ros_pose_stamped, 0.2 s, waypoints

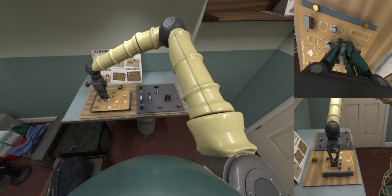R 781 21 62, 0 1 -100, 94 -35 0, 14. Camera 123 -34 627, 63 -29 -72, -42 -91 0
pose: {position: {x: 0.7806, y: 0.0207, z: 0.0619}, orientation: {x: -0.823, y: -0.569, z: -0.001, w: 0.002}}
gripper: {position: 0.0141}

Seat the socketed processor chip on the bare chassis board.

pose: {position: {x: 0.7799, y: 0.0209, z: 0.0627}, orientation: {x: -0.823, y: -0.568, z: -0.001, w: 0.003}}
gripper: {position: 0.0243}
